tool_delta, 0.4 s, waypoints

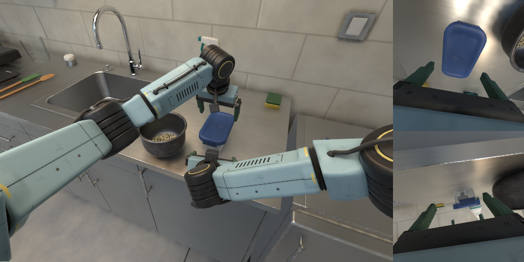R 52 459 398, 17 55 82, -98 0 21, 110. L 75 395 542, 12 95 28, -92 0 39, 110. Camera 517, 0 66 75, 100 0 0

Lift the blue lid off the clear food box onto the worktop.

R500500500 L512499547
